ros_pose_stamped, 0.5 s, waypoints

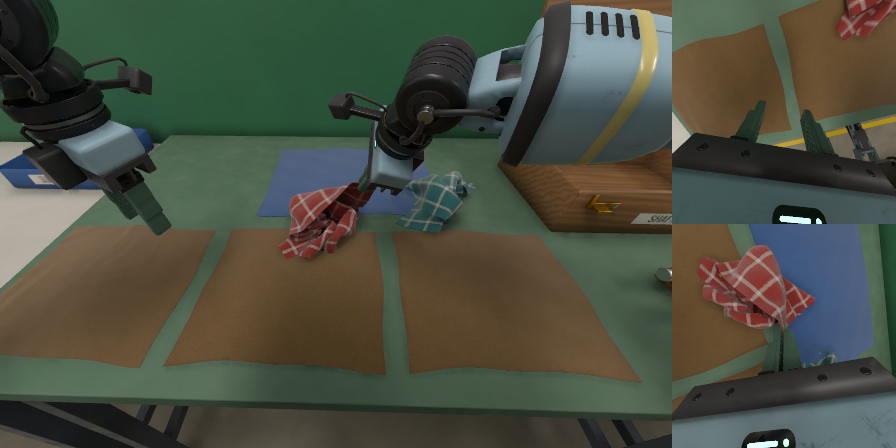R 621 -51 966, 45 25 -86, 89 -10 44, 2. L 490 244 1004, 7 -4 -100, -50 -86 0, 50. Base. Head 0 42. Camera 225 0 1229, 74 0 -67, 0 -100 0
right_pose: {position: {x: 0.6213, y: -0.0514, z: 0.9660}, orientation: {x: 0.697, y: 0.666, z: 0.257, w: 0.069}}
right_gripper: {position: 0.0019}
left_pose: {position: {x: 0.4900, y: 0.2438, z: 1.0043}, orientation: {x: 0.964, y: -0.261, z: 0.040, w: 0.010}}
left_gripper: {position: 0.0496}
base: {forward: 0.0000, left: 0.0000, turn_left: 0.000}
head: {pan: 0.000, tilt: 0.733}

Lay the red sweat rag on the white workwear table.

right_pose: {position: {x: 0.6235, y: -0.0560, z: 0.9672}, orientation: {x: 0.710, y: 0.653, z: 0.263, w: 0.000}}
right_gripper: {position: 0.0034}
left_pose: {position: {x: 0.5085, y: 0.2021, z: 0.9882}, orientation: {x: 0.904, y: -0.426, z: 0.041, w: 0.010}}
head: {pan: -0.003, tilt: 0.732}
